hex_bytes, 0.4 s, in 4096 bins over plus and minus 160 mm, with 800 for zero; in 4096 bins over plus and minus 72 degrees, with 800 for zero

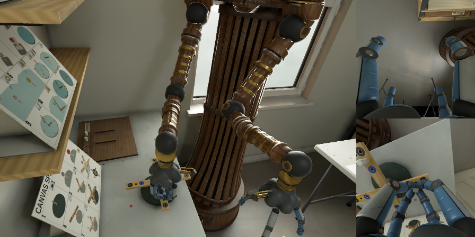R -8 756 566, 0 100 0, -75 0 -66, 11, tips 0 -16 179, 16 0 179, 0 15 179, -14 0 179. L 404 731 467, 0 100 0, -86 0 52, 195, tips 0 110 179, 110 0 179, 0 -110 179, -110 0 179. Base. Camera 869, 4 55 84, 100 -7 0

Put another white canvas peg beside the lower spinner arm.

7FC7FC887800800800FFF800800800800800800800800800800800800800800800800800800000800800800800800800800800800800800800800800800
